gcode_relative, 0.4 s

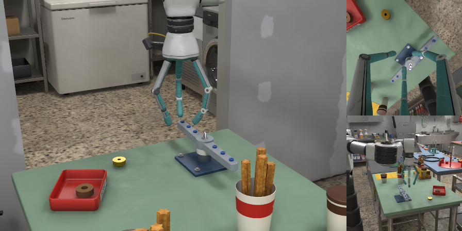R 474 -127 120, -1 0 -100, -95 -31 0, 54, tips 0 -34 199, 29 16 199, -29 17 199. Base. Camera 784 867 522, -26 -90 -36, -96 28 -1

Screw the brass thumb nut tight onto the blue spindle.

G91 G1 X88.4 Y-22.4 Z-27.3 A-0.1 B-0.1 C13.6 S54.0
M100 (index) 0.1 0.7 1.1
M100 (middle) -0.5 0.3 1.1
